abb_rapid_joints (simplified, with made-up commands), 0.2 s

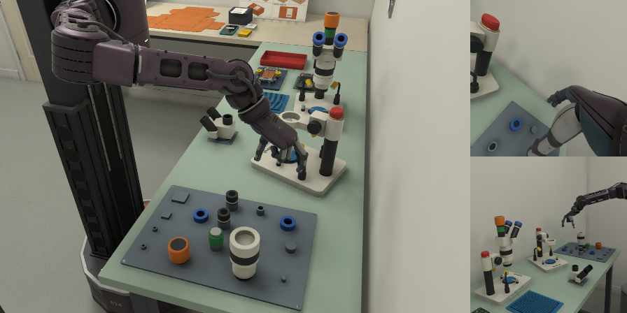R joints 103 58 -115 92 69 -48 49, 584 -296 190, 0 0 -100, 100 -7 0, 78, tips 13 -6 104, 20 84 106, 5 84 105, -8 34 55, -19 34 49. Torso joints 690. Base. Camera 673 -917 651, -23 78 -59, 96 29 0
MoveAbsJ [103.3,57.8,-114.8,91.8,68.9,-48.4,49.0], v10, fine, tool0;
g_MoveTo 78.2;
Set_thumb [12.6,-6.4,104.4];
Set_index [19.8,84.5,105.6];
Set_middle [5.3,84.5,105.4];
Set_ring [-8.4,34.1,55.2];
Set_little [-18.6,33.6,49.2];
Set_torso [690.1];
Set_base [0.0,0.0,0.0];

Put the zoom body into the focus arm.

MoveAbsJ [101.2,63.2,-114.7,88.6,72.4,-44.0,38.8], v300, fine, tool0;
g_MoveTo 78.3;
Set_middle [5.2,84.7,105.4];
Set_ring [-8.4,34.1,55.3];
Set_little [-18.4,33.6,49.2];
Set_base [0.1,0.0,0.0];
